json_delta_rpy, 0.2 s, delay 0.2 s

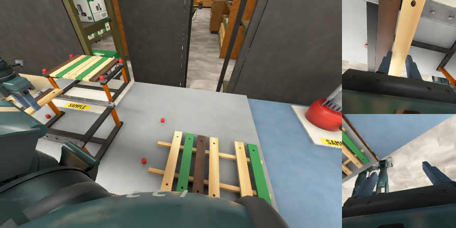R 329 -378 260, 0 0 -100, 0 -100 0, 110. L 182 705 170, 0 0 -100, 29 -96 0, 34. Base. Head 30 45. Camera 100 40 523, 62 35 -70, 49 -87 0

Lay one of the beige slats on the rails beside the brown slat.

{"left": {"grip": 0.45}}
